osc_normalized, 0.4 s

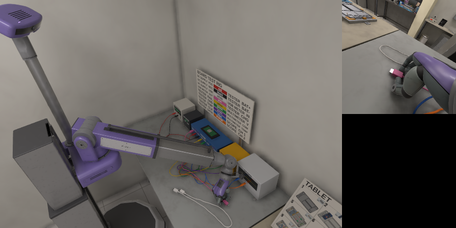R 531 -488 -3, 3 -30 -95, -100 -10 0, 3, tips 17 32 104, 18 64 105, 6 37 87, -8 31 78, -18 32 70. Base. Camera 27 -977 1098, 38 73 -57, 84 -53 -12

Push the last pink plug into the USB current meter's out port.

[0.000, 0.000, 0.000, 0.000, 0.000, 0.000, 1.00, 0.009, 0.024, -0.017, 0.013, -0.047, -0.025, 0.000, -0.007, -0.013, 0.000, -0.003, -0.015, 0.002, -0.001, -0.007, 0.000, 0.000, 0.000]
